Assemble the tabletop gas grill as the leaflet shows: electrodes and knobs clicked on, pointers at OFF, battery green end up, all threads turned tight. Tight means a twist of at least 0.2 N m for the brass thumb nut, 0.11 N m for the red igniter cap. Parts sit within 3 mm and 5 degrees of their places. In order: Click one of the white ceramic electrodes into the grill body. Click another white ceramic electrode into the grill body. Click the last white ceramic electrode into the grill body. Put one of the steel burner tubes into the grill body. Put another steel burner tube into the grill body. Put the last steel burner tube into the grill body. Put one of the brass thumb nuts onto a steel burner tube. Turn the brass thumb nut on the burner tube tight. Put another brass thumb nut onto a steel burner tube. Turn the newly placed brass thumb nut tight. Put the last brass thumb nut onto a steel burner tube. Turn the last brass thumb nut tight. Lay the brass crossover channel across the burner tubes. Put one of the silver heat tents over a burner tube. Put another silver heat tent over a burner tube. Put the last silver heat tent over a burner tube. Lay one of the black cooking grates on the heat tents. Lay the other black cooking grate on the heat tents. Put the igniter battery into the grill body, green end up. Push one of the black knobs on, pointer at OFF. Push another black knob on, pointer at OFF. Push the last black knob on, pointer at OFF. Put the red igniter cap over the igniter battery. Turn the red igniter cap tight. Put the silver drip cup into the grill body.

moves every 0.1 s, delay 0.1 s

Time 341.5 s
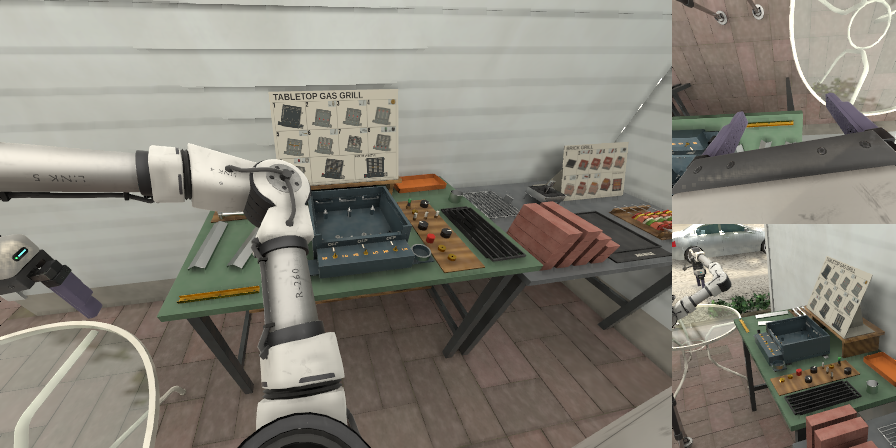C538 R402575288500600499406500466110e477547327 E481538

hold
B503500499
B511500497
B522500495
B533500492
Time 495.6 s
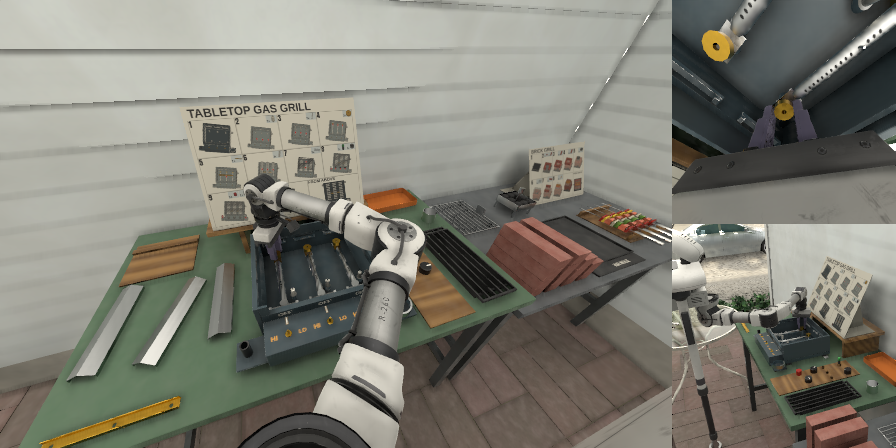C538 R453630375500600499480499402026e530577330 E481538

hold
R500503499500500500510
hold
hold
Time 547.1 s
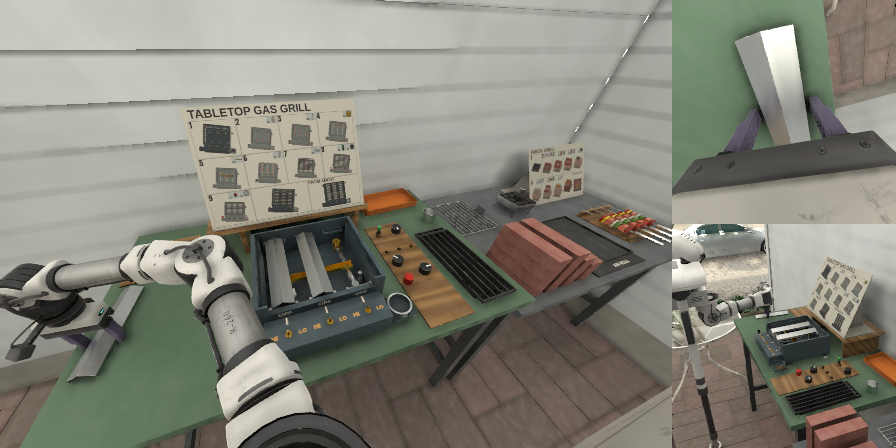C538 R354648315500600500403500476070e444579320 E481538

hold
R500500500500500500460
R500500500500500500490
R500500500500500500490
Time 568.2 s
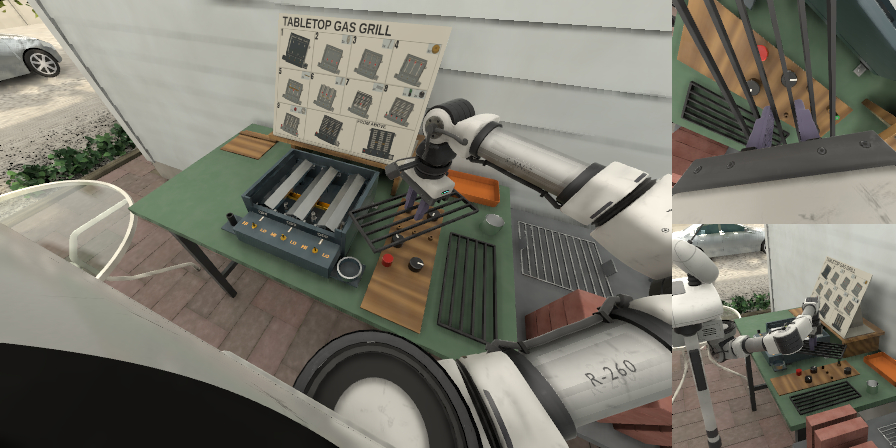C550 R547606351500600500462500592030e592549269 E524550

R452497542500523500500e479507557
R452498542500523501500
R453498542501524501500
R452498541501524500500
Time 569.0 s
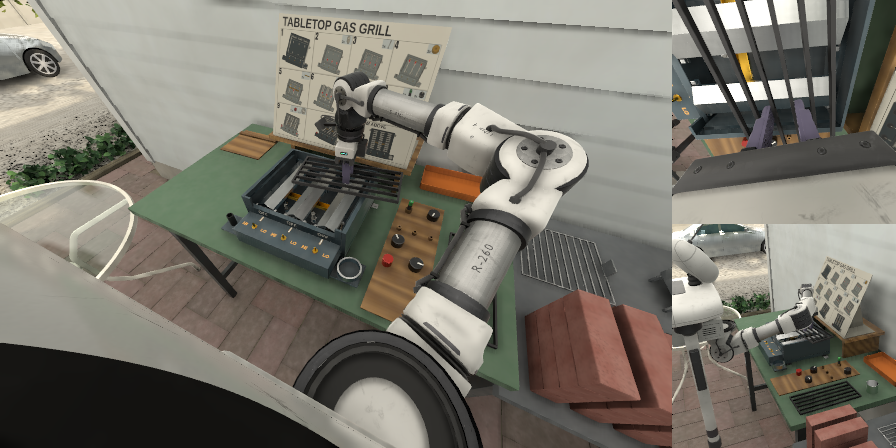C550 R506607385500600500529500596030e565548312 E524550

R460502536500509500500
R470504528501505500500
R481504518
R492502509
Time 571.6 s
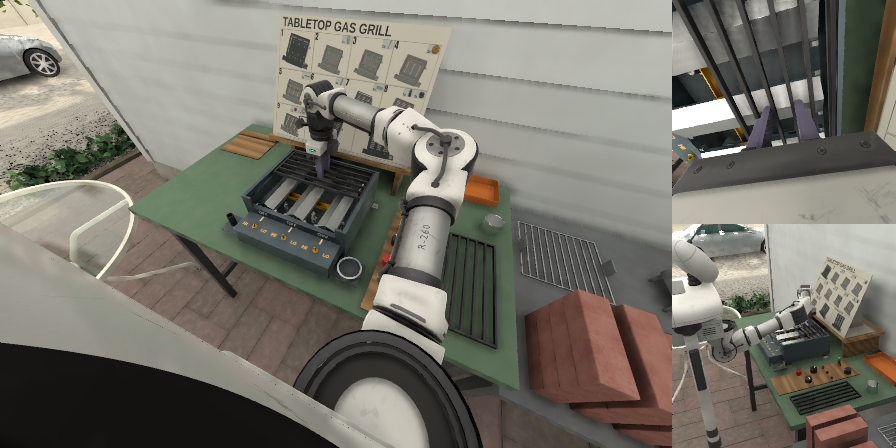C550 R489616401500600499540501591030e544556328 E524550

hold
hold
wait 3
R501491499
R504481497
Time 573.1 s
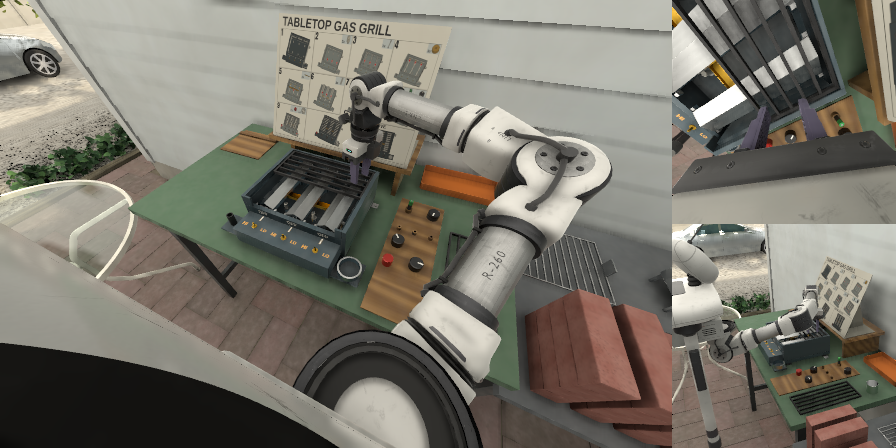C550 R520607382500600500569500572041e569548309 E524550

R555508466500527500500
R554508466500527500500
R554508466499526500500
R554509466499526500500e522501452
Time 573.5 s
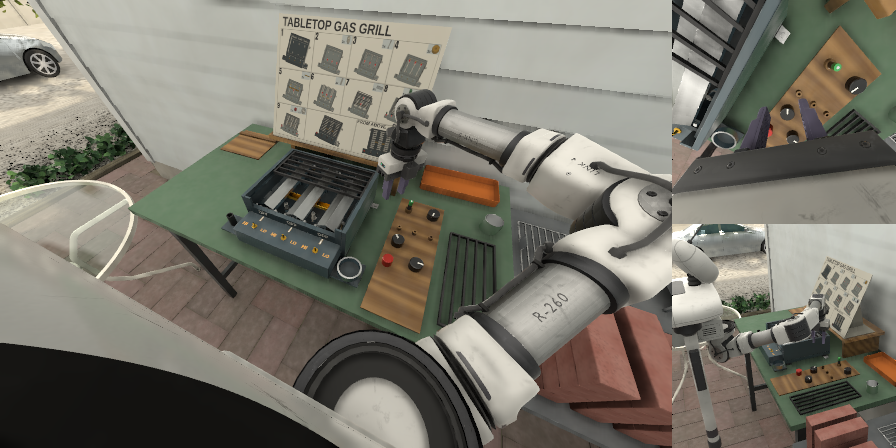C550 R543610368500600500591500541041e583548290 E524550

R554508466500526500500e522513453
R554508466500526500500e519514454
R554510466499526500500e514509455
R554511466499526499500
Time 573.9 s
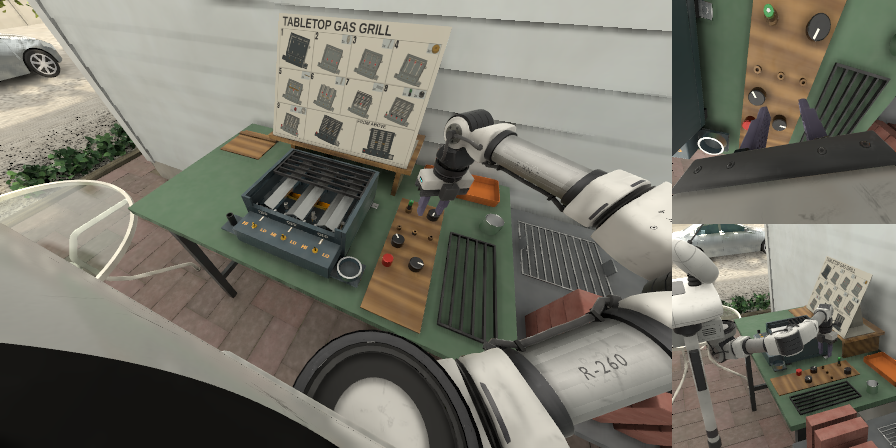C550 R566614354499600500600501504041e593551270 E524550

R553515466500525499500
R552519468500523500500
R546525471500517500500
R538529476500511500500
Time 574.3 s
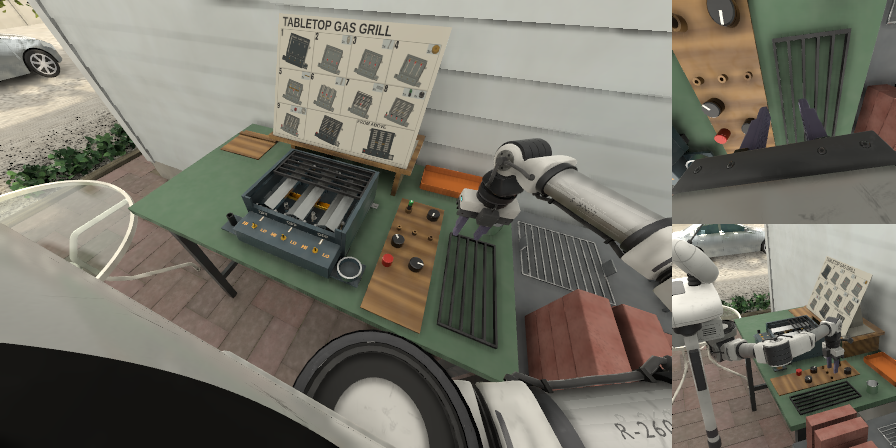C550 R589621341500600500595500469041e596553252 E524550

R525528484500506499500
R512524492
R504515498
R501505500500500500500
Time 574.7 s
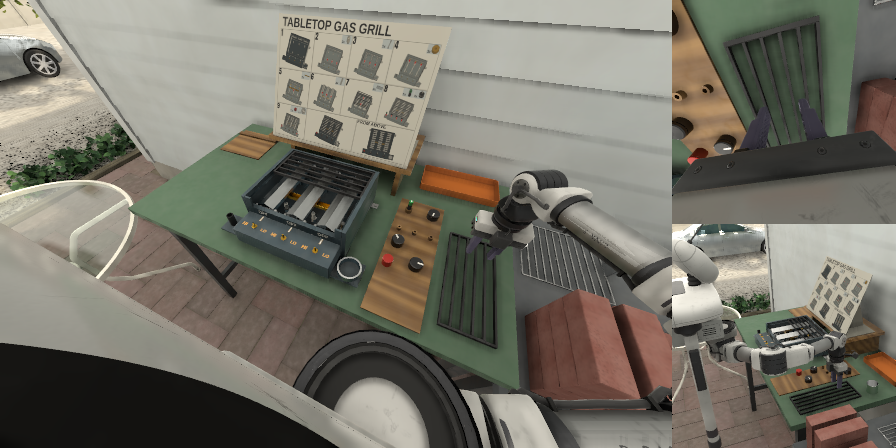C550 R598632335500600500592500462041e597559245 E524550

hold
hold
R496504494
R493509486
R491512480
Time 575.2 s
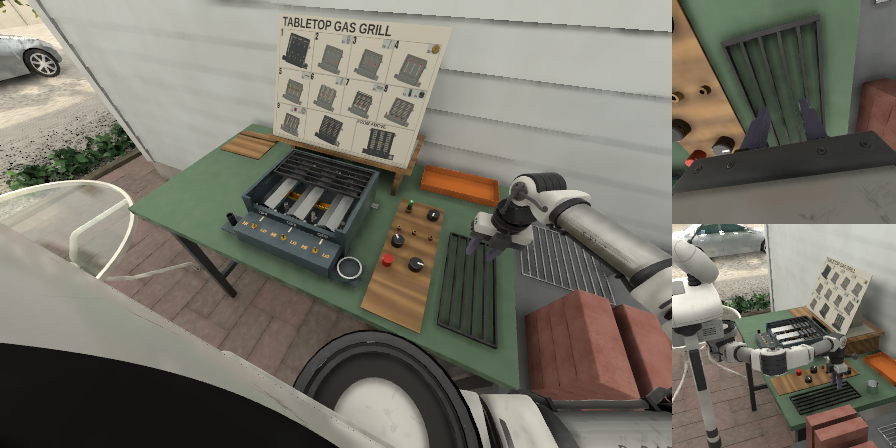C550 R597633334500600500592500462041e598559244 E524550

R490513478
R490515478
R491516480
R494516486
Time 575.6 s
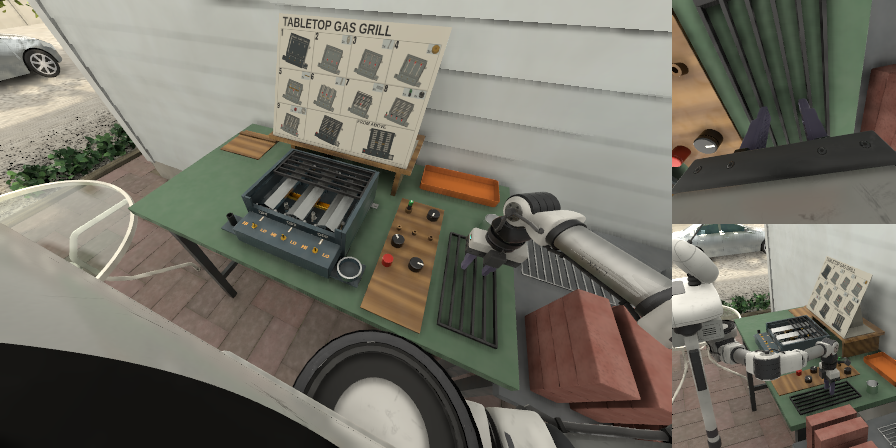C550 R594638325500600500592500462041e597561237 E524550

R498514494
R499509498
hold
hold
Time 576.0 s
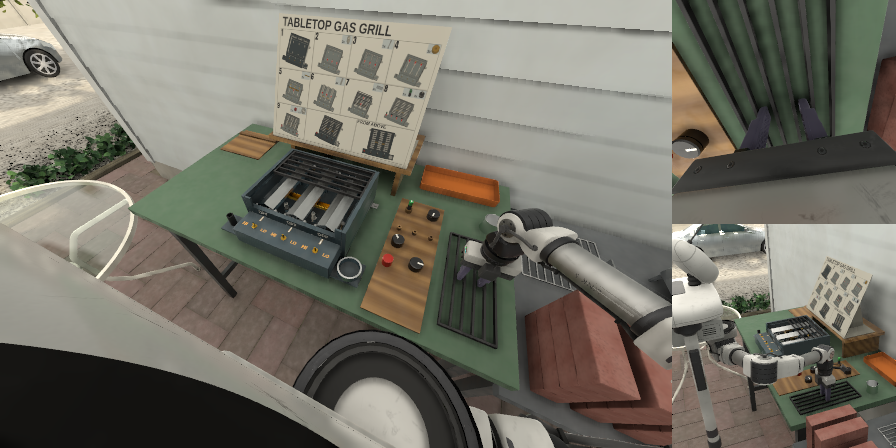C550 R592644321500600500592500462041e597563234 E524550

R500500500500500500460
hold
hold
hold
hold
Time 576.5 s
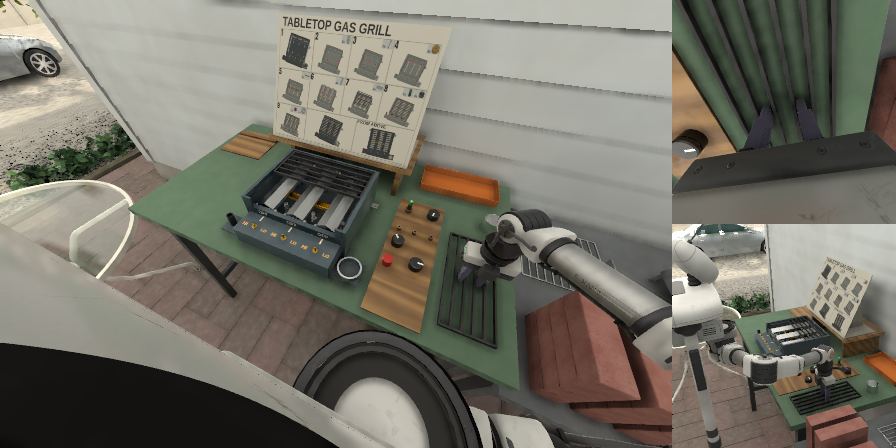C550 R592644321500600500592500462030e597563234 E524550

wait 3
R500490501
R499479501
R497463502500499500500
R492450503500496500500
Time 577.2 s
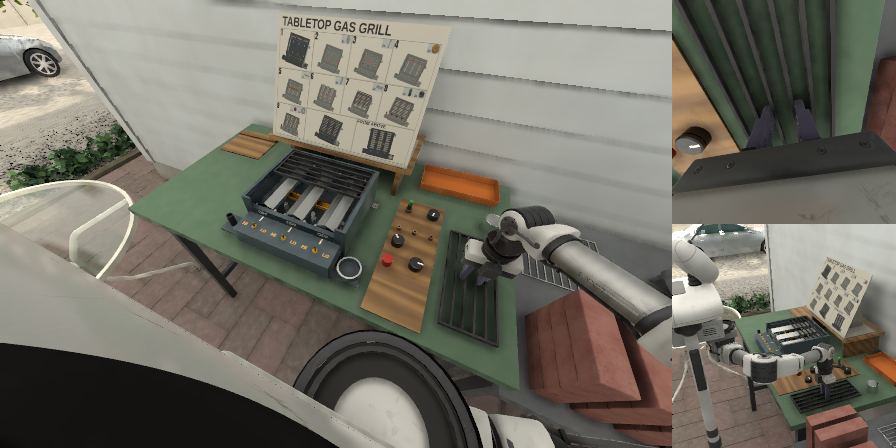C550 R592641321500600500592500462030e597561233 E524550

R483444508500491500500
R473447512500487500500
R462455517500482500500
R455464520500479500500
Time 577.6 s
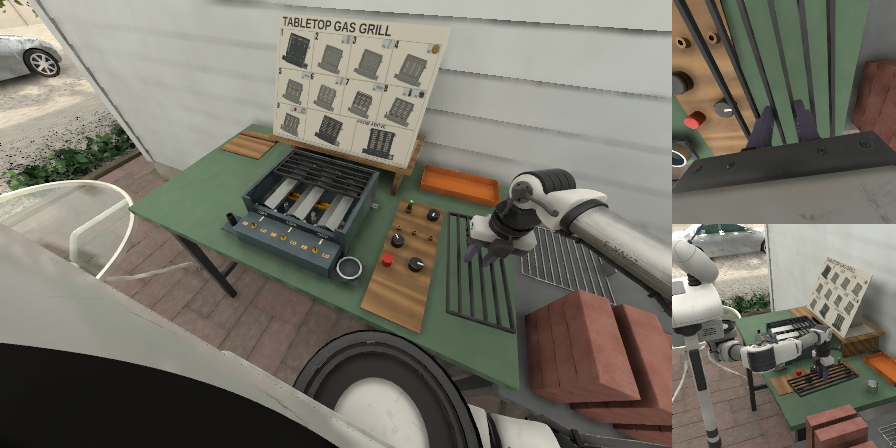C550 R585620324500600500596500473030e594551235 E524550

R449474523500477500500e501494531
R446482524501477500500e500496537
R444489525501476501500e502505542
R444493524500476501500e502515549
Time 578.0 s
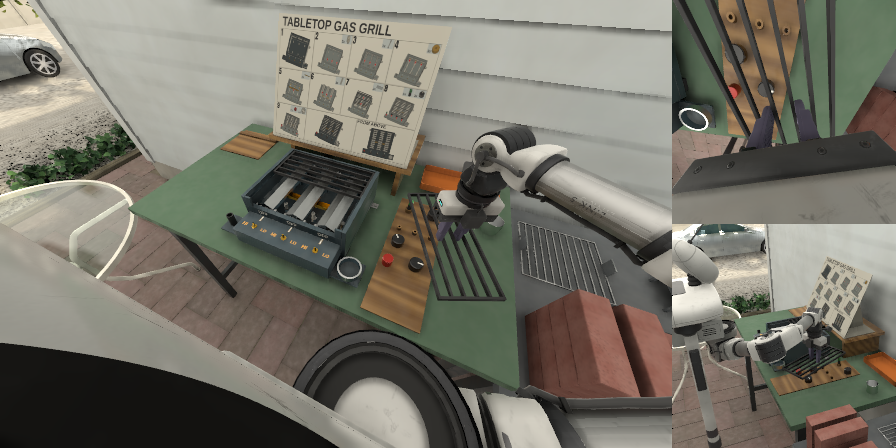C550 R564609333500600500600500505030e594547248 E524550

R443496524500477500500e499515552
R443497525500477500500e492505553
R443496525501476500500e486499553
R443496525501476501500e482498553
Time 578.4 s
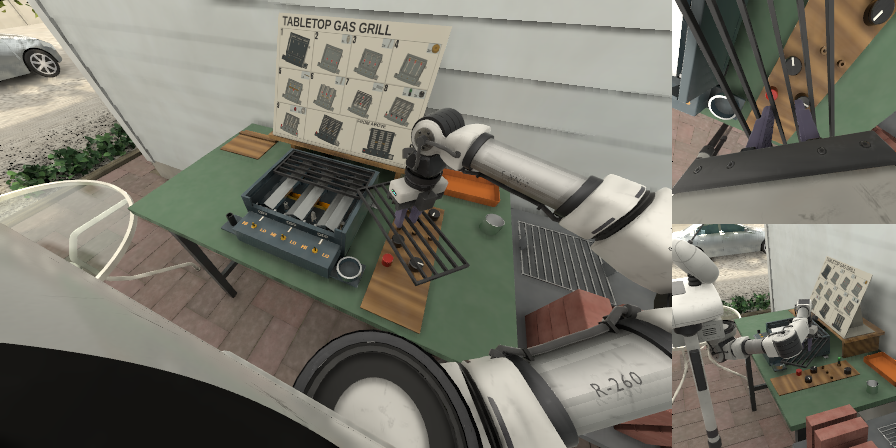C550 R540608343500600499592500539030e593551269 E524550

R444496525501477501500
R444496524500477500500
R444497524500477500500
R443496524501477500500
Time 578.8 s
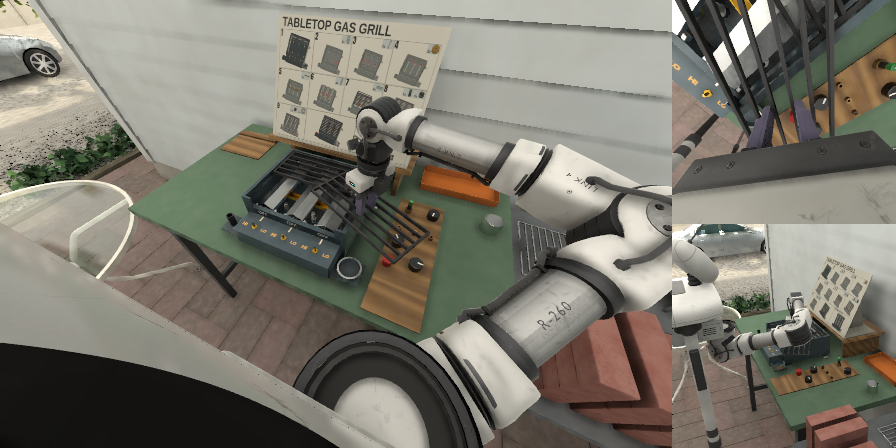C550 R516607353500600499573501569030e583551292 E524550

R444497525501479501500
R444497524501482500500
R448499523500487500500
R453500521500491500500
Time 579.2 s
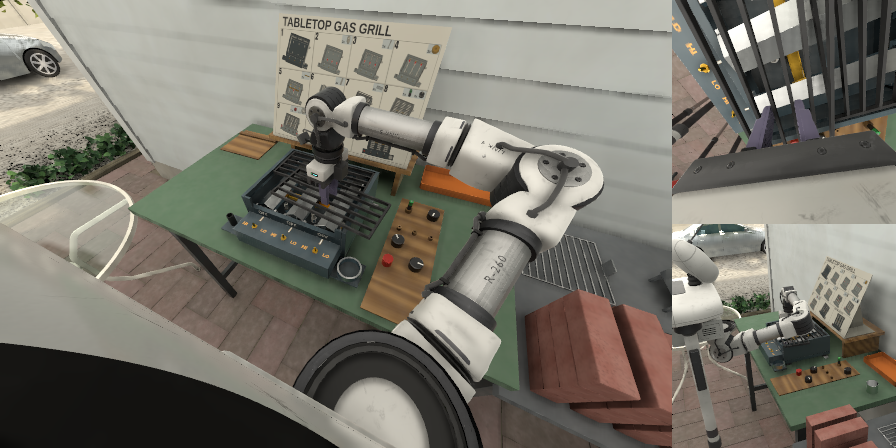C550 R493607363500600500548501588030e567551312 E524550

R465502516
R476503511501499501500
R489502505501500501500
hold
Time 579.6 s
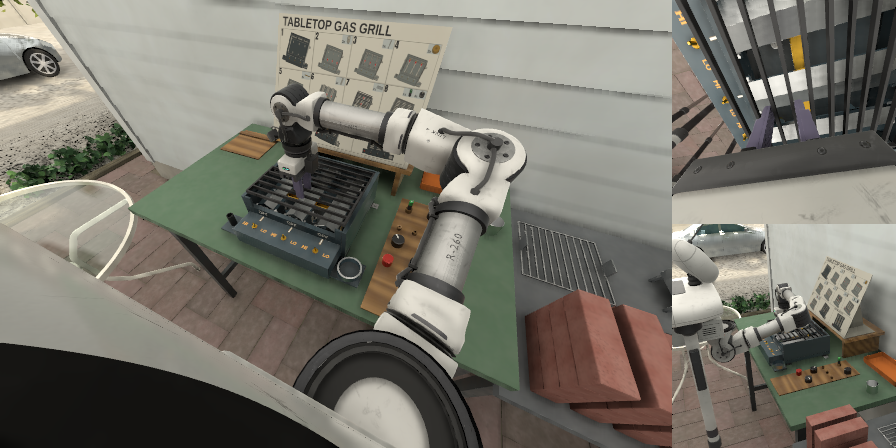C550 R477609369500600499540501592030e554553322 E524550

hold
R501497500
hold
hold
hold
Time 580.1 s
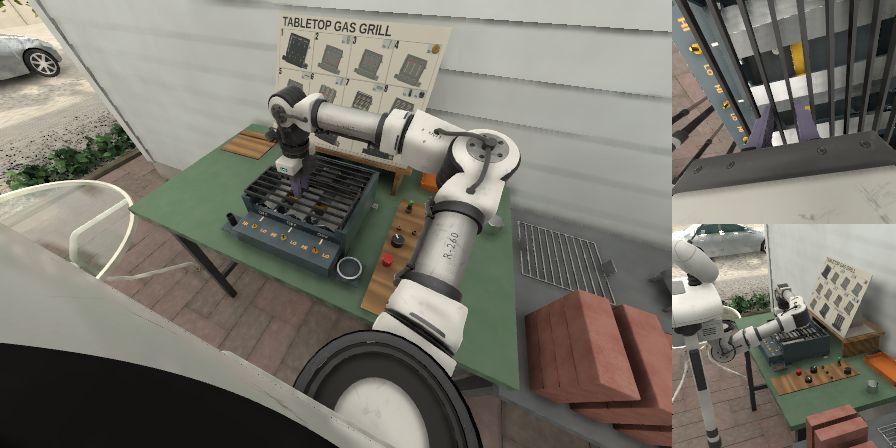C550 R476609370499600500540501592030e554553322 E524550

R503498499500500499500
R505500498499500498500
R504503498499500498500
R501506500499500498500
R497504501
